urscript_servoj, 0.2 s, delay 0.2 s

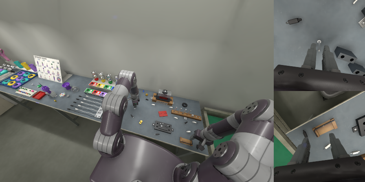R joints 23 27 30 117 4 7 -17, 327 -300 130, 0 1 -100, 18 98 1, 50. L joints 8 49 27 85 0 20 -60, 462 246 64, -1 0 -100, 79 61 0, 20. Torso joints 797. Base. Camera 15 30 869, 60 26 -76, 39 -92 0
servoj([0.4034, 0.4648, 0.5278, 2.0362, 0.0686, 0.1168, -0.2946]) # right
rq_move(118) # right
servoj([0.1402, 0.8477, 0.4648, 1.4856, -0.0058, 0.3465, -1.0530]) # left
rq_move(202) # left
set_torso([0.797])
set_base([0.000, 0.000, 0.0000])

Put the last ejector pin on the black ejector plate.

servoj([0.1388, 0.8665, 0.4679, 1.4732, -0.0068, 0.3359, -1.0507]) # left
